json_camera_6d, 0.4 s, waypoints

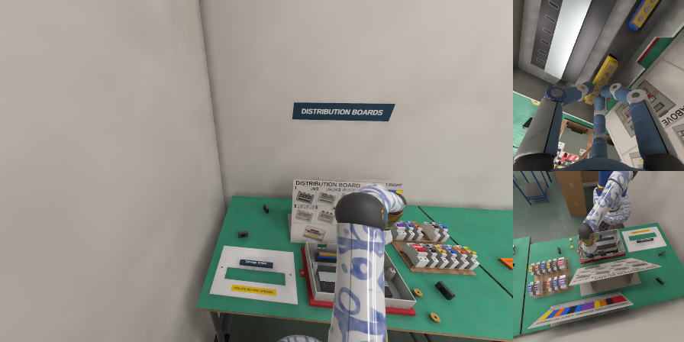R 458 331 700, -2 89 46, 8 -46 89, 8, tips 0 -16 146, 7 7 144, -7 7 144. Base. Camera 719, 0 -86 -51
{"arm": {"position": [0.458, 0.331, 0.700], "rotation": [-0.996, -0.054, 0.067, 0.084, -0.455, 0.886], "gripper": 0.008, "thumb": [0.000, -0.016, 0.146], "index": [0.007, 0.007, 0.144], "middle": [-0.007, 0.007, 0.144]}, "base": [0.000, 0.000, 0.000]}

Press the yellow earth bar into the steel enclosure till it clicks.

{"arm": {"position": [0.458, 0.335, 0.702], "rotation": [-0.996, -0.051, 0.070, 0.086, -0.458, 0.885], "gripper": 0.000, "thumb": [0.000, 0.001, 0.137], "index": [0.002, -0.006, 0.138], "middle": [-0.001, -0.008, 0.137]}, "base": [0.000, 0.000, 0.000]}
